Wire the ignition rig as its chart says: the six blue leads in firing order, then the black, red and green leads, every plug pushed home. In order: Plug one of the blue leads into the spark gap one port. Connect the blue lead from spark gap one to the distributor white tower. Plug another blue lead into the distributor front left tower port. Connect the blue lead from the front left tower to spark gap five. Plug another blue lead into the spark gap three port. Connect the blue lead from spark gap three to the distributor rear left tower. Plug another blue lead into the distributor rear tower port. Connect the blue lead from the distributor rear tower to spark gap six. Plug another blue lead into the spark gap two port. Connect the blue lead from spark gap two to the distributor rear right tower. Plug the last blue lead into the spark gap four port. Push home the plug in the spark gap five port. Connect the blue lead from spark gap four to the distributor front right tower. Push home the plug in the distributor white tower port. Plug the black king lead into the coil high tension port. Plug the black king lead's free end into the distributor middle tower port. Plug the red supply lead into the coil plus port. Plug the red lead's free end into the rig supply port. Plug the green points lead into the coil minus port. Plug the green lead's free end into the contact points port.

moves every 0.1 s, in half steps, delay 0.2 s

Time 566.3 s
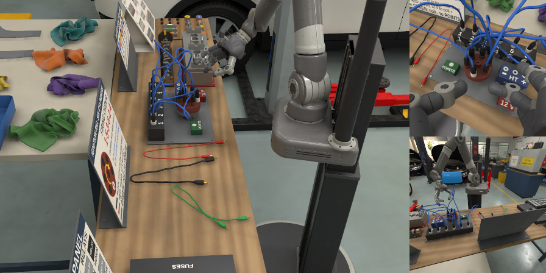C537 R511745684434569469459502591032t500471658i530574679m500527660r470567678e582624645

R487522475504526494500i500496499
R480526480502518495500
R480526489501510497500
R485520491502504499500
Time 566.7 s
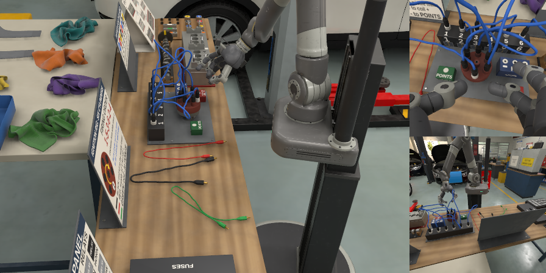C537 R509750678432573488483501599032t500471658i530567678m500527660r470567678e583621634

R491510495
hold
hold
hold
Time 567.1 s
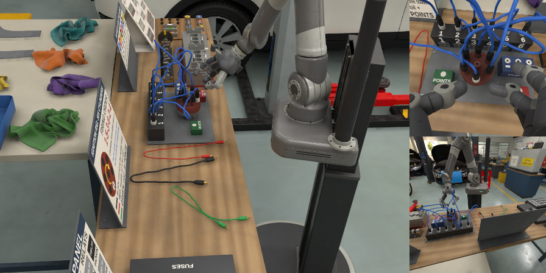C537 R506754677433574492488500599032t500471658i530566678m500527660r470567678e581621635

R497504499t500496504i500523498m500497500r500523497
R491510500t500496500i500558479m500496500r500558479
R485516500
R479522498
